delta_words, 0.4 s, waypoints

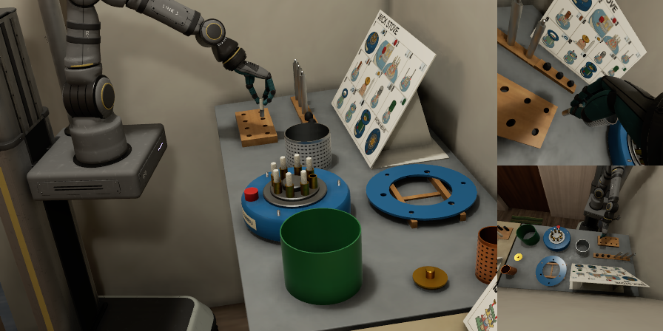R -32 609 1524, 0 100 1, 99 0 -11, 1, tips 13 33 104, 20 43 104, 5 51 105. Base. Camera 734, -5 46 89, 99 10 0

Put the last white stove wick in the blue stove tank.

R right 40 up 20 near 130 cw 7 close 1t500509496i499499500m500492497 B500500500
